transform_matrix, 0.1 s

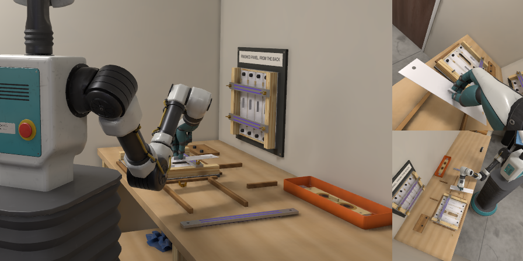R 550 -133 119, 0 0 -100, 65 76 0, 1, tips 15 40 125, 24 56 126, 6 56 126, -10 43 56, -22 42 51. Base. Camera -997 -780 509, 92 35 -18, 36 -93 1
matrix: -0.762 0.647 0.000 0.550 0.647 0.762 0.001 -0.133 0.000 0.001 -1.000 0.119; gripper: 0.001; thumb: 0.015 0.040 0.125; index: 0.024 0.056 0.126; middle: 0.006 0.056 0.126; ring: -0.010 0.043 0.056; little: -0.022 0.042 0.051
base: 0.000 0.000 0.000

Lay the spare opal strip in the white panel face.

matrix: -0.762 0.648 -0.001 0.552 0.648 0.762 0.001 -0.133 0.001 0.000 -1.000 0.118; gripper: 0.000; thumb: 0.016 0.052 0.121; index: 0.023 0.051 0.123; middle: 0.006 0.050 0.123
base: 0.017 0.040 -0.031
